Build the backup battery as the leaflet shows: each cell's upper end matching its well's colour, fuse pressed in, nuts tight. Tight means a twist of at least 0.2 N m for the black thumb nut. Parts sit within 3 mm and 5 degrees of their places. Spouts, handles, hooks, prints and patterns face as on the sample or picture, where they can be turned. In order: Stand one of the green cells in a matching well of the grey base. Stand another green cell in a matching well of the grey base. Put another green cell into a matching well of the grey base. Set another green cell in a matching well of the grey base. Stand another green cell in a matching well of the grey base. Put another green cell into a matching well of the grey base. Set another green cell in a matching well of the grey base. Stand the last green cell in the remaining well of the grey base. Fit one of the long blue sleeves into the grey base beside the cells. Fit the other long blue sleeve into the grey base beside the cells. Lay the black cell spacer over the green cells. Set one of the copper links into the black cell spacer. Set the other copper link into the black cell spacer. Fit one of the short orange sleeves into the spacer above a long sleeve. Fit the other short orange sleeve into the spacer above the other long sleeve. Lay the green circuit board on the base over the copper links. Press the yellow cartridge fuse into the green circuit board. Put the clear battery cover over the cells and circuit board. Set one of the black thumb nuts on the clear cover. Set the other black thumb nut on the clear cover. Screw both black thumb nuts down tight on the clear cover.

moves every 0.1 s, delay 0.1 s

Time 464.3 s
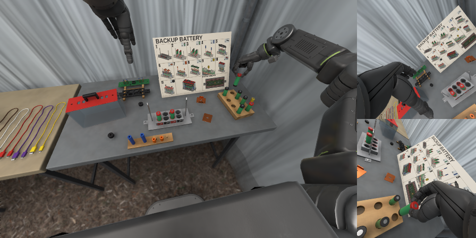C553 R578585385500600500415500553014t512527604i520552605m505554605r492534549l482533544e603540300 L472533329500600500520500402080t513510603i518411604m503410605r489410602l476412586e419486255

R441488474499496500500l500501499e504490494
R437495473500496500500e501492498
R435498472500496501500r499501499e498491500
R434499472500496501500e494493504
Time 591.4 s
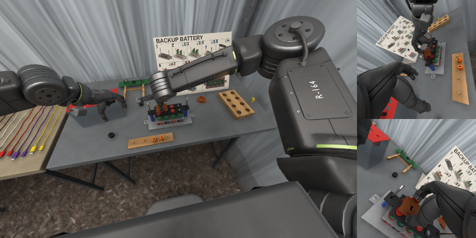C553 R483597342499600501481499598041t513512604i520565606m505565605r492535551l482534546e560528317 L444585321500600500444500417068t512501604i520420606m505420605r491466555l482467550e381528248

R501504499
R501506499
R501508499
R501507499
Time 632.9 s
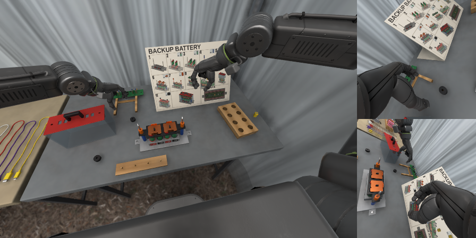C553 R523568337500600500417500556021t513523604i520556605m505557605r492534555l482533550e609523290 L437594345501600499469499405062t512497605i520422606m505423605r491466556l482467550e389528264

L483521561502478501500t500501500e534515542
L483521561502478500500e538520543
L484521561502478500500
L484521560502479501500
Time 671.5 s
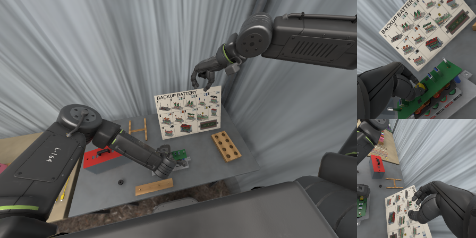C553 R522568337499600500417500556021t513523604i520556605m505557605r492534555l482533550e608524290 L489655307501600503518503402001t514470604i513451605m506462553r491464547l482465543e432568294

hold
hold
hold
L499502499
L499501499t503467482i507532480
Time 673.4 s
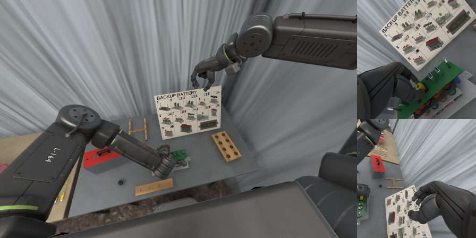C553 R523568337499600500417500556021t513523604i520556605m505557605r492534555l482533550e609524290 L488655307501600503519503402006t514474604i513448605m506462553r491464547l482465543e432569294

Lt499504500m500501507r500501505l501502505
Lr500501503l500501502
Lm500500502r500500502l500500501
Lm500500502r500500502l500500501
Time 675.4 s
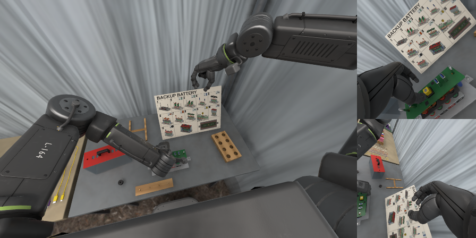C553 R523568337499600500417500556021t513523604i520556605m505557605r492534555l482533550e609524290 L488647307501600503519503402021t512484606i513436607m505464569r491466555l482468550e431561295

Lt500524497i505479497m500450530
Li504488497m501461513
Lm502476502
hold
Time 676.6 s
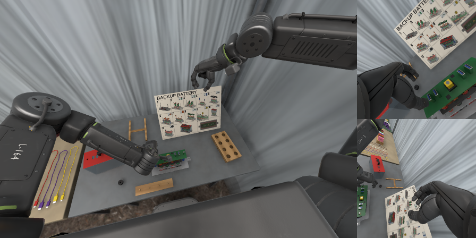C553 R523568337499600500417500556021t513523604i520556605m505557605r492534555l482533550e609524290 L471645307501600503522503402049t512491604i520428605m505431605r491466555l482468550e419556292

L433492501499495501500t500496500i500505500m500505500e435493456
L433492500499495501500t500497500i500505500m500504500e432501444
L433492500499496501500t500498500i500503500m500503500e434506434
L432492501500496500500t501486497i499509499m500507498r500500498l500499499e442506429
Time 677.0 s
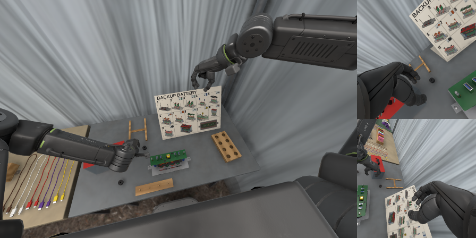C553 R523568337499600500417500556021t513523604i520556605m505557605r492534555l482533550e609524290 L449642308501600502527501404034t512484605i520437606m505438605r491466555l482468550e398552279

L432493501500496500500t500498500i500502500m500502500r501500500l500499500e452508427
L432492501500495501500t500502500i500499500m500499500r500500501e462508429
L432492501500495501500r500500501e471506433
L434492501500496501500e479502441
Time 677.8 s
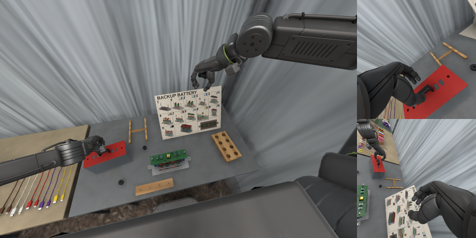C553 R523568337500600500417500556021t513523604i520556605m505557605r492534555l482533550e609524290 L408639310500600501535500406030t512482604i520439605m505439605r492466556l482467550e375555238

L494504500500499500500
hold
hold
hold
hold
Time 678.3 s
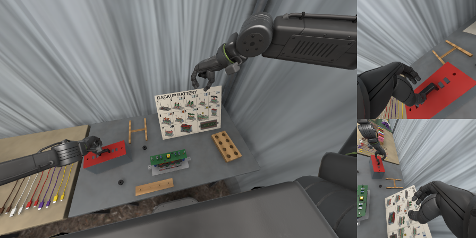C553 R523568337500600500417500556021t513523604i520556605m505557605r492534555l482533550e609523290 L405640310500600500536500407030t512482604i520439605m505439605r492466556l482467550e375555236

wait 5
L502499499
hold
hold
hold
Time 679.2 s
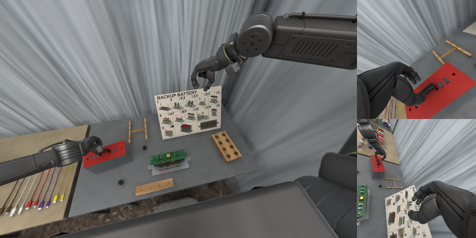C553 R523568337500600500417500556021t513523604i520556605m505557605r492534555l482533550e609523290 L405640310500600500536500407030t512482604i520439605m505439605r492466556l482467550e375555237

hold
L501505499
L501510499
L501514499
L500515499500499500500
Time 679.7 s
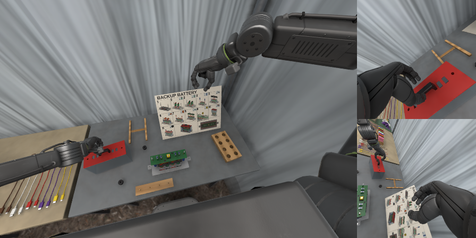C553 R523568337500600500417500556021t513523604i520556605m505557605r492534555l482533550e609524290 L405642310500600500536500407030t512482604i520439605m505439605r492466556l482467550e375555237

L500515498
L501512499
L501508499
hold
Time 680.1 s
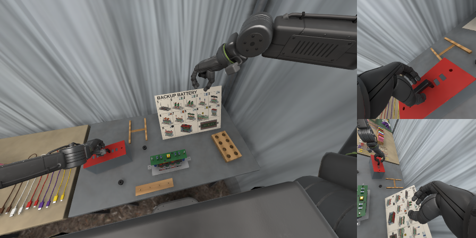C553 R523568337500600500417500556021t513523604i520556605m505557605r492534555l482533550e609523290 L405647310500600500537500407030t512482604i520439605m505439605r492466556l482467550e376557239

hold
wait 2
Lt500495500i500505500m500505500
hold
Li500505500
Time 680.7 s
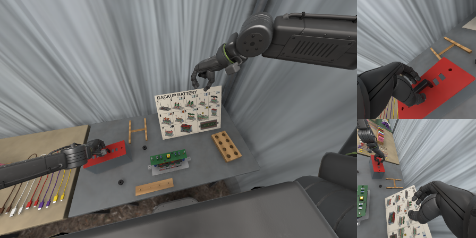C553 R523568337500600500417500556021t513523604i520556605m505557605r492534555l482533550e609524290 L406647310500600500537500407029t513481604i520440605m505440605r492466556l482467550e376558240

Lt500497500i500505500m500505500
Lt500497500i500505500
Lt500497500i500505500m500505500
Lt500497500i500505500m500505500
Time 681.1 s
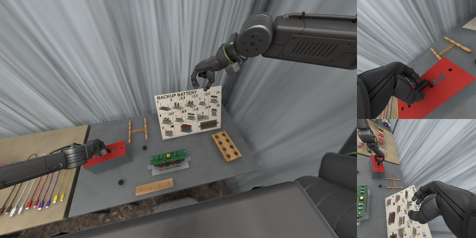C553 R523568337500600500417500556021t513523604i520556605m505557605r492534555l482533550e609524290 L406647310500600500537500407017t513476604i520447605m505446605r492466556l482467550e376558240

Lt500497500i500501500m500505500
Lt500496500m500505500
Lt500498499i500503499m500501499
Lt500494498i499506498m500503498r500500499l501500499
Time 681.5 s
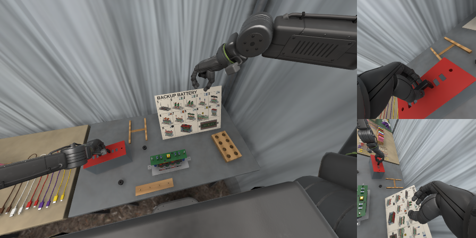C553 R523568337500600500417500556021t513523604i520556605m505557605r492534555l482533550e609523290 L405647310500600500537500407011t513474604i520450605m505450606r492466555l482467550e376558240

Lt501490497i499507498m500505497r500500497l501500498
L500495499t501489496
L500488499t501489497l500500498
L505476499t501489497i499506498m499505498r500500498l500500498
L513462498500501500500r500500498
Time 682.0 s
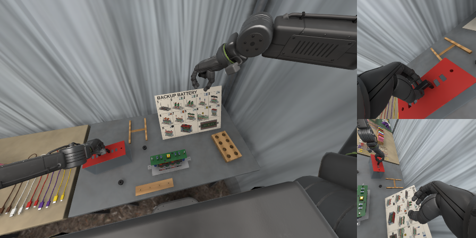C553 R523568337500600500417500556021t513523604i520556605m505557605r492534555l482533550e609523290 L406645309500600500537500407010t513473604i520451605m506451605r492466553l482467547e376558239

L522449498500502500500r500500498l500500498
L528441498500503500500e498482495
L532438498500503500500r500500498l500499498
L534436498500503500500
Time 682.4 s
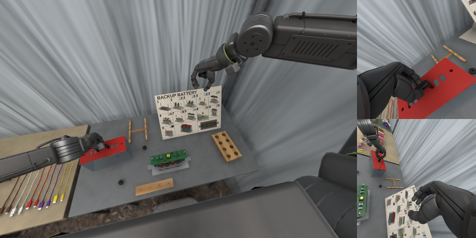C553 R523568337500600500417500556021t513523604i520556605m505557605r492534555l482533550e609524290 L412629309500600501535500406010t513473604i520451605m505451605r492467550l482467545e375553236

L538441500499503500500
L545449505499504500500r500499498l500499499
L554463510e514484549
L561479516500504500500e523484564
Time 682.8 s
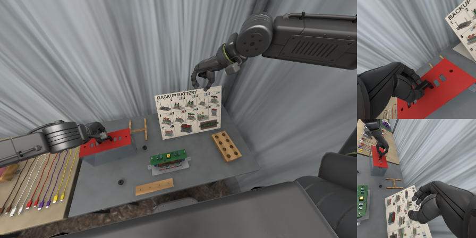C553 R523568337500600500417500556021t513523604i520556605m505557605r492534555l482533550e609524290 L425611310500600500532500405010t513473604i520451605m505451605r492466548l482465544e375548239

L567492517e535481575
L570499513500503500500e544475576
L571501507500503500500r500499499e554469573
L571500499500504500500e563464566
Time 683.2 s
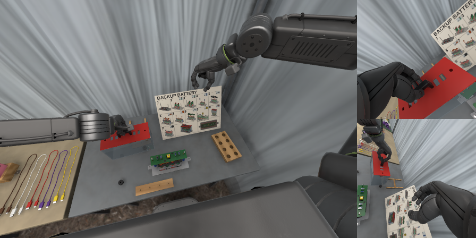C553 R523568337500600500417500556021t513523604i520556605m505557605r492534555l482533550e609523290 L447608316500600500528500404010t513473604i520451605m505451605r492466548l482465543e385542262

L569500492e570461558
L568499486500503500500e576461549
L567499481500503500500e583461540
L564499477500503500500e585464530
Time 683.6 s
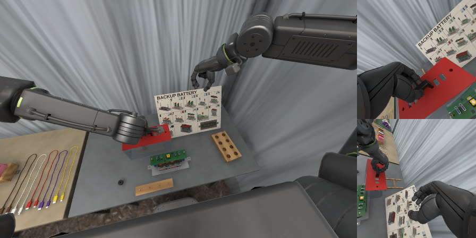C553 R523568337500600500417500556021t513523604i520556605m505557605r492534555l482533550e609523289 L470609314500600500525500403010t513473604i520451605m505451605r492465547l482465543e407529283

L554501477500503500500e572478521
L539505481e550493514
L523506487e530503508
L510505492
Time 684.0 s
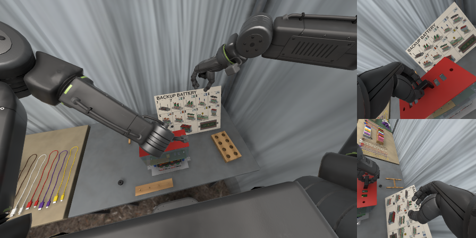C553 R522568337499600500417500556021t513523604i520556605m505557605r492534555l482533550e608524290 L487610307499600500522500403010t513473604i520451605m505451605r492465547l482465543e431521291

hold
hold
hold
hold
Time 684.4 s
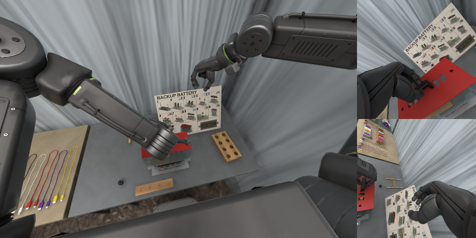C553 R523568337500600500417500556021t513523604i520556605m505557605r492534555l482533550e609523290 L489611306500600500522500402010t513473604i520451605m505451605r492465547l482465543e435522293

hold
hold
hold
hold
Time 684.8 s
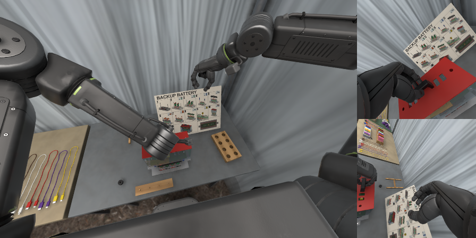C553 R523568337499600500417500556021t513523604i520556605m505557605r492534555l482533550e609523290 L489611306500600500522500402010t513473604i520451605m505451605r492465547l482465543e435522293

hold
hold
hold
L498499499
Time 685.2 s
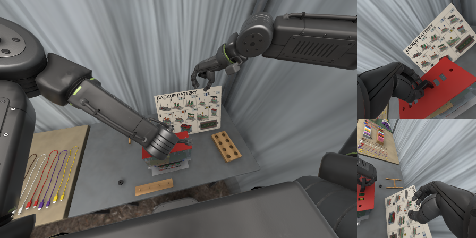C553 R523568337499600500417500556021t513523604i520556605m505557605r492534555l482533550e609523289 L489611306500600500522500402010t513473604i520451605m505451605r492465547l482465543e435522293

hold
hold
L499498498
hold
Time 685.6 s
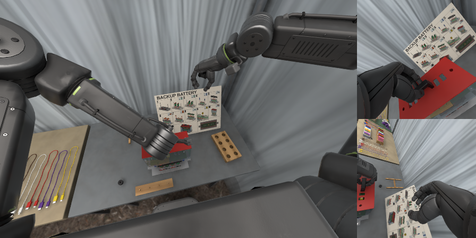C553 R523568337499600500417500556021t513523604i520556605m505557605r492534555l482533550e609523290 L489611306500600500522500402010t513473604i520451605m505451605r492465547l482465543e434522293

hold
L500500499501500501500e506497500
L500501500502499502500e511495501
L500502500e514493500
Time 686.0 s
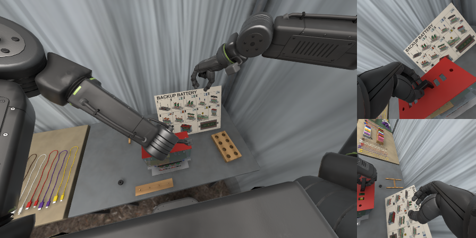C553 R523568337499600500417500556021t513523604i520556605m505557605r492534555l482533550e609523290 L489611306499600500522500402010t513473604i520451605m505451605r492465547l482465543e435522293

L500503500e512494500
L499505499e508498500
L499507499e504504502
L499513498e505509504
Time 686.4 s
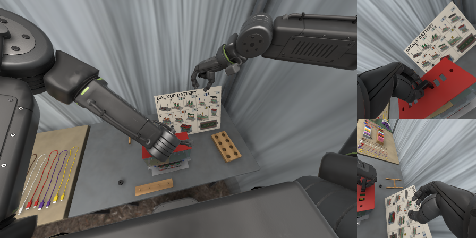C553 R523568337499600500417500556021t513523604i520556605m505557605r492534555l482533550e608524290 L489613307498600501523502403010t513473604i520451605m505451605r492465547l482465543e439520293

L499518498e506514506
L499525498e508520507
L499529499
L499532499e502532509
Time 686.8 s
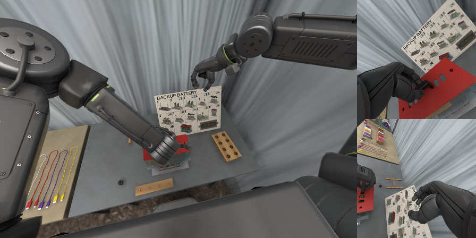C553 R523568337500600500417500556021t513523604i520556605m505557605r492534555l482533550e609523290 L489619307498600501523502403010t513473604i520451605m505451605r492465547l482465543e441524294

L499532498
L499529498
L499525498e500529504
L500516498e496519503
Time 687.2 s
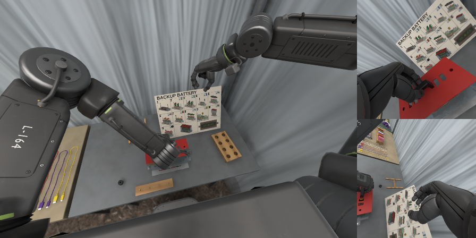C553 R523568337499600500417500556021t513523604i520556605m505557605r492534555l482533550e609524289 L489630307498600501523502403010t513473604i520451605m505451605r492465547l482465543e442535297

hold
hold
hold
L499499499
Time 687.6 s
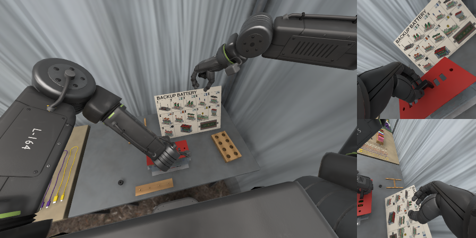C553 R523568337499600500417500556021t513523604i520556605m505557605r492534555l482533550e609524289 L489634307498600501523502403010t513473604i520451605m505451605r492465547l482465543e442540298

hold
hold
hold
hold
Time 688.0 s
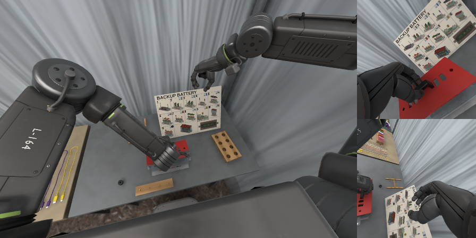C553 R523568337499600500417500556021t513523604i520556605m505557605r492534555l482533550e609524289 L489634307498600501523502403010t513473604i520451605m505451605r492465547l482465543e442540298

L499500499
L499501499
L499503499
L499504498
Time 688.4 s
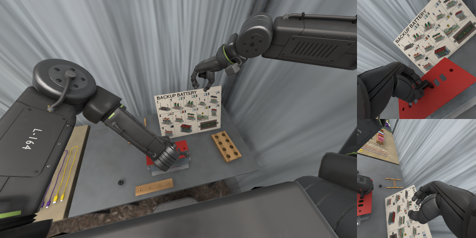C553 R523568337499600500417500556021t513523604i520556605m505557605r492534555l482533550e609524290 L489634307498600501523502403010t513473604i520451605m505451605r492465547l482465543e442540298

L499504498
L499504499
L500503499
L500503499
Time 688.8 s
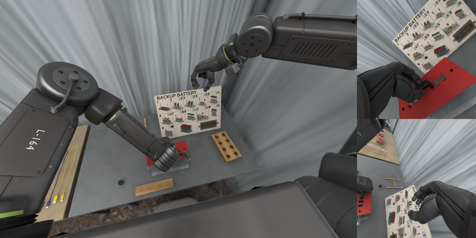C553 R523568337499600500417500556021t513523604i520556605m505557605r492534555l482533550e609524290 L489636307498600501523502403010t513473604i520451605m505451605r492465547l482465543e442542298

hold
hold
hold
hold
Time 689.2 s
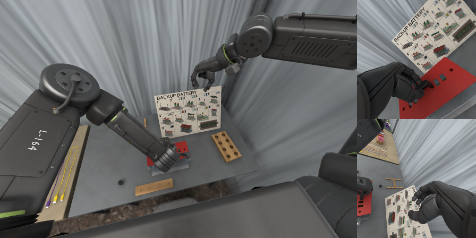C553 R523568337499600500417500556021t513523604i520556605m505557605r492534555l482533550e609524290 L489637307498600501523502403010t513473604i520451605m505451605r492465547l482465543e442543298

L499506498e496511500
L499513499e492522500
L499518499
L499518499
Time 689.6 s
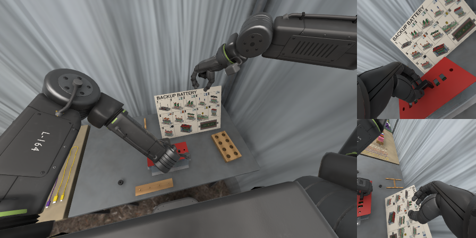C553 R523568337499600500417500556021t513523604i520556605m505557605r492534555l482533550e608523290 L489639307498600501523502403010t513473604i520451605m505451605r492465547l482465543e441545298

L499515499
L499512498
L499507498
hold
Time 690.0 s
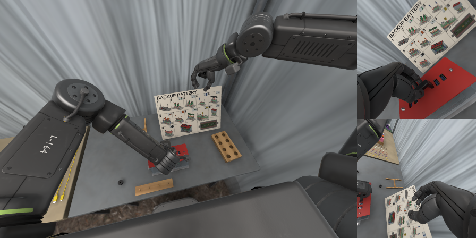C553 R523568337499600500417500556021t513523604i520556605m505557605r492534555l482533550e609523289 L489645307498600501523502403010t513473604i520451605m505451605r492465547l482465543e441551298

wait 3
L499500499t501494499i499503499m500503499
Lt501500500i500501500m500501500
Lt500501500i500499500m500499500
Lt500501500i500498500m500498500
Lt500502500i500497500m500497500
Lt500503500i500497500m500497500
